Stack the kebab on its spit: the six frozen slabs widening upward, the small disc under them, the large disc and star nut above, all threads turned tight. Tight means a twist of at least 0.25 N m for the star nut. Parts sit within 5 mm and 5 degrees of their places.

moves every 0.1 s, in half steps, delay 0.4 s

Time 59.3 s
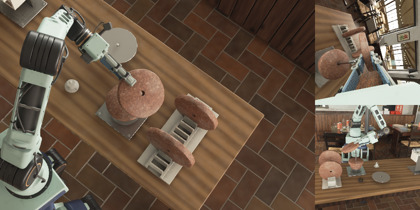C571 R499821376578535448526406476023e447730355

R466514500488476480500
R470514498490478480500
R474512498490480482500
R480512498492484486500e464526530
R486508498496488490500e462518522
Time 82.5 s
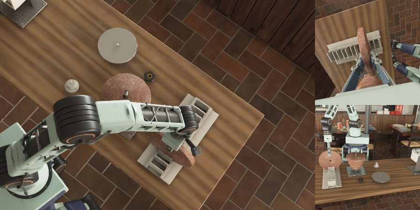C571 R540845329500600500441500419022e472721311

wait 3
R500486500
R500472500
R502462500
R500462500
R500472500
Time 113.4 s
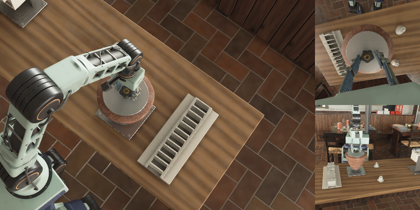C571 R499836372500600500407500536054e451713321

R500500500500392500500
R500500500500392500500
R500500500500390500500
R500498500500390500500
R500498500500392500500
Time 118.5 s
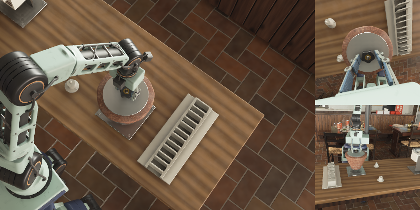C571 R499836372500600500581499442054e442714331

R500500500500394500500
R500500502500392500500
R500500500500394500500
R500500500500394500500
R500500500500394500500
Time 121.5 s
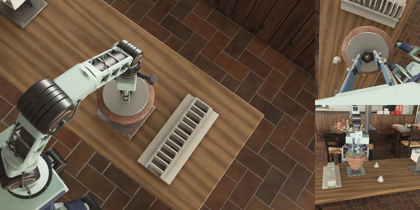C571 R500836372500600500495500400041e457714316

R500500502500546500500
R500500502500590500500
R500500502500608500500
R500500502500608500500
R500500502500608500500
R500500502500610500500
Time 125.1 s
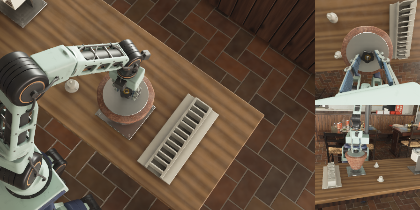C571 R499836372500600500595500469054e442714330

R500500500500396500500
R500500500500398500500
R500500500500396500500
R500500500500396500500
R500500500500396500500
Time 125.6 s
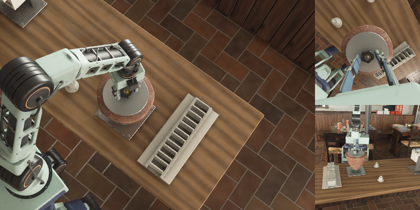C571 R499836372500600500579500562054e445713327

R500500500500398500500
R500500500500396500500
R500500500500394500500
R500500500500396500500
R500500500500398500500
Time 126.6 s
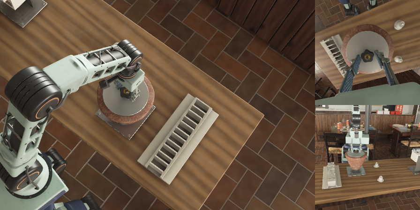C571 R499836372500600500413500550054e450713322

R502500500500396500500e516502484
R500500500500396500500
R500500498500396500500
R500500500500394498500
R500500500500404498460
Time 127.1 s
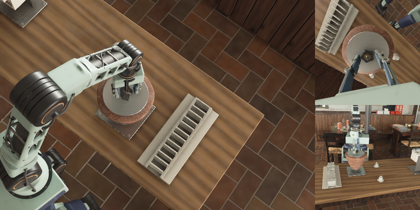C571 R499836373500600500410500456054e454713319

R500500500500436500460
R500500500500472500460
R502500500500492500460
R502500500500500500490
R502500500500502500490
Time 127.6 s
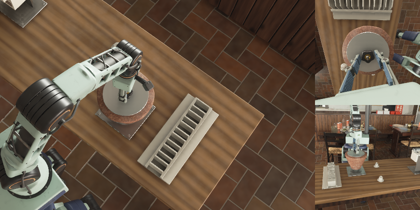C571 R499836372500600500475500403042e456714316

R500500500500500500490
hold
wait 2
R502500500500544500500
R502500500500588500500
R500500502500604500500
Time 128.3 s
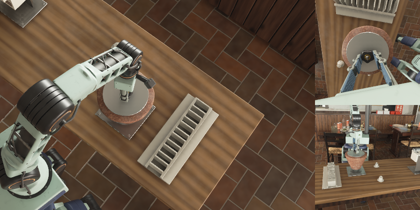C571 R499836372500600500479500402041e457714316

R500500502500606500500
R500500502500604500500
R502500500500604500500
R502500500500604500500
R500500502500606500500
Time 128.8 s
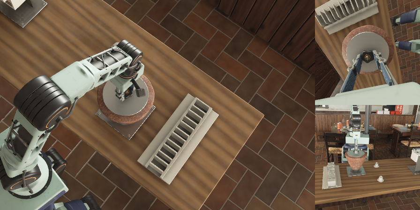C571 R499836372500600500420500440041e454713318

R500500502500606500500
R500500502500606500500
R500500502500604500500
R500500500500604500500
R500500500500606500500
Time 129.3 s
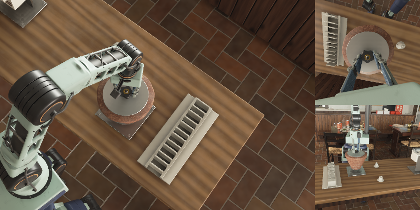C571 R499836372500600500406500534041e451713321

R500500502500604500500
R500500502500604500500
R500500502500604500500
R500500502500606500500
R500500502500604500500
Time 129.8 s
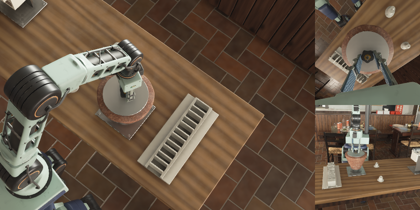C571 R499836372500600500477500597041e449713324

R500500502500604500500
R500500502500606500500
R500500502500604500500
R500500502500606500500
R500500502500604500500
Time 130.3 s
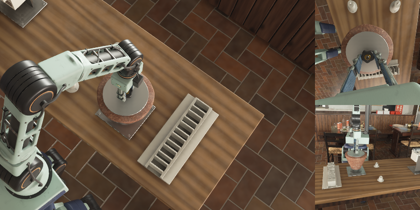C571 R499836372500600500568500573041e446713327

R500500502500604500500
R500500502500604500500
R500500502500598500513
R500500502500562500500
R500500502500522500500
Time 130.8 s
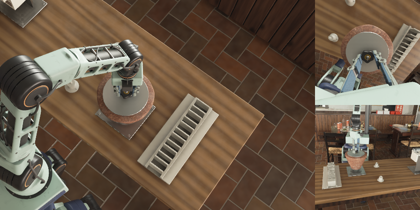C571 R499837372500600500599500484041e443714330

hold
hold
hold
hold
hold
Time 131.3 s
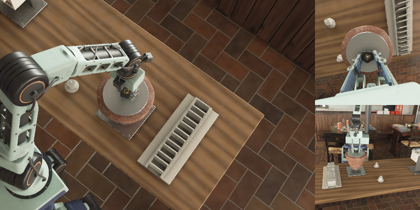C571 R500837372500600500581500441044e442714331

R500500498500492500500
R500500500500456500500
R500500500500416500500
R500500500500396500500
R500500500500394500500
R500500500500396500500
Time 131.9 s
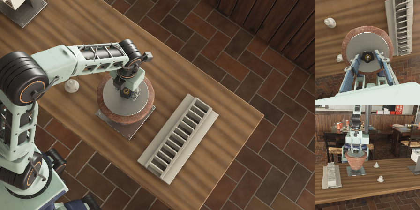C571 R500836372500600500584500446054e442714331

R500500500500396500500
R500500500500394500500
R500500500500392500500
R500500500500394500500
R500500500500396500500
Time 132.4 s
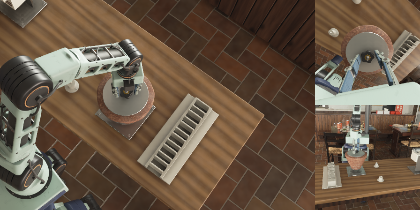C571 R499837372500600500593500537054e445713328

R500500500500396500500
R500500498500396500500
R500500500500394500500
R500500500500392500500
R500500500500396500500
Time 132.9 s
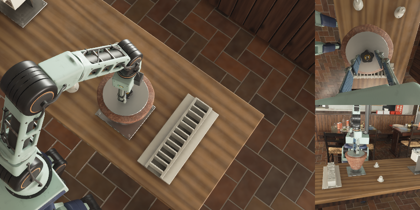C571 R499837372500600500519500598054e448713325

R500500500500396500500
R502500500500394500500
R500500500500394500500
R500500500500394500500
R500500500500394500500
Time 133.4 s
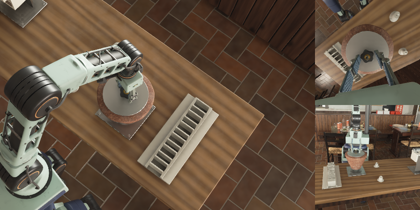C571 R499837372500600500429500570054e450713322

R502500500500394500500
R500500498500394500500
R500500498500394498500
R500500500500396498500
R500500502500396500500
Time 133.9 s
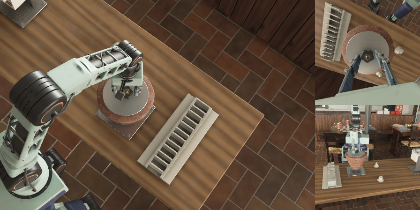C571 R500837372500600500402500478054e453713319

R500500500500400500460
R500500498500434500460
R500500500500470500460
R500500502500492500460
R500500500500500500490
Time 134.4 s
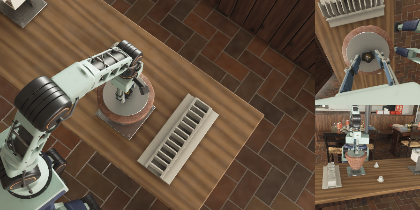C571 R500837373500600500464500407054e456714316

R500500500500500500490
R500500500500500500490
hold
hold
hold
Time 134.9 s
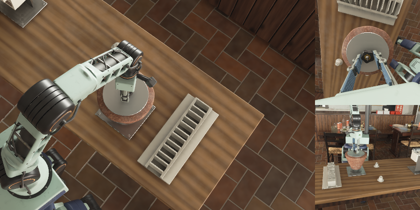C571 R500837372500600500486500401042e457714316

R500500500500546500500
R500500500500590500500
R500500502500606500500
R500500502500606500500
R500500502500606500500
R500500502500608500500
R500500502500608500500
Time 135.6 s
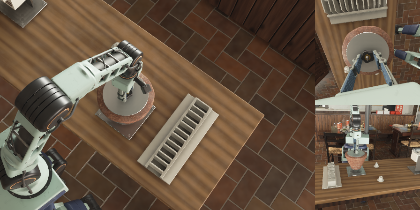C571 R500837372500600500437500422042e455714318

R500500502500608500500
R502500502500606500500
R502500502500610500500
R502500502502608500500
R502500502502606500500
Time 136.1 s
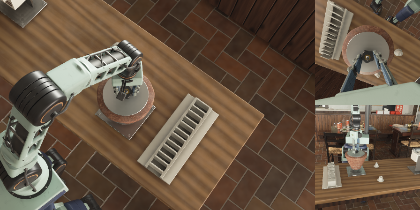C571 R499837372500600500401500511042e452713321

R502500502502608500500
R502500502500608500500
R502500502502608500500
R502500502502608500500
R502500502502606500500
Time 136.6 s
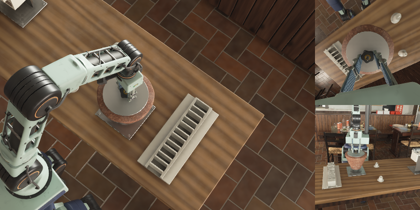C571 R499837372500600500457501590042e449713323

R502500500502604500500
R502500500502590500500
R502500500502574500500
R502500500502558500500
R502500500500546500500
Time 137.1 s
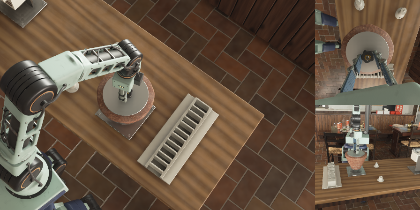C571 R499837372500600499553501585042e447713326

R502500500500534498500
R502500500500524498500
R502500500500514500500
hold
hold
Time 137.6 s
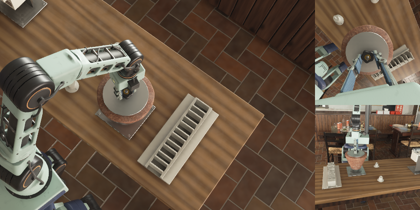C571 R499837372500600500588500548042e445714328

R502500500500544500500
R502500500500582500500
R502500500500560500500
R500500500500522498500
hold
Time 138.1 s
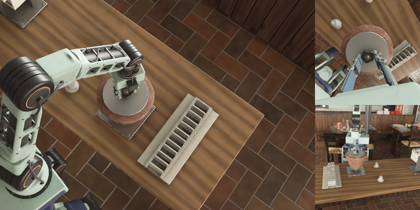C571 R499837372500600500595500530042e445714328

hold
R500500502500530498500
R502500502500554498500
R502500502500542500500
hold
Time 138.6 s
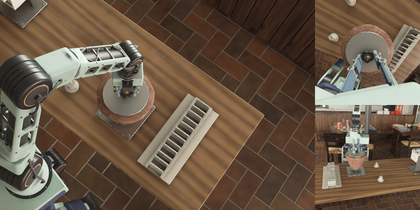C571 R499837372500600500600500505041e444714329

R500500500500508500500
hold
hold
R500498500500506500525
hold
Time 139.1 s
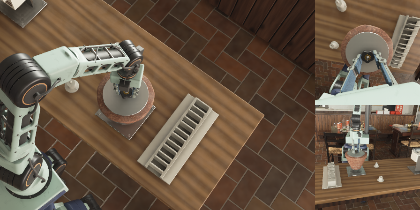C571 R499837372500600500598500482041e443714330

hold
R500500500
hold
hold
R500498500
R500484500
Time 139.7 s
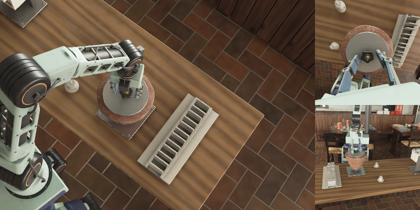C571 R500837372500600500598500480066e443714330

R500466500
R498448500
R500438500
R500434500
R500440500
R500450500
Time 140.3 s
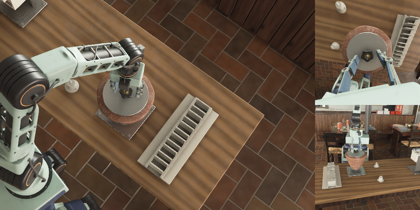C571 R500832372500600500598500479066e441712327

R500462500
R500480500
R500494500
hold
hold
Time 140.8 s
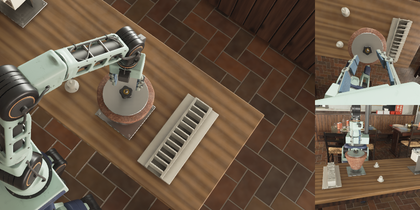C571 R499816372500600500598500479066e438710320

hold
hold
hold
hold
hold
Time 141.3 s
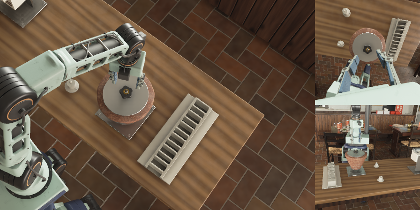C571 R499814372500600500598500479066e437710320

hold
hold
hold
hold
hold
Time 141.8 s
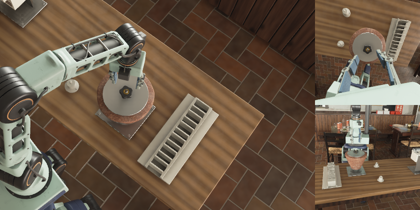C571 R499814372500600500598500479066e437710320

done
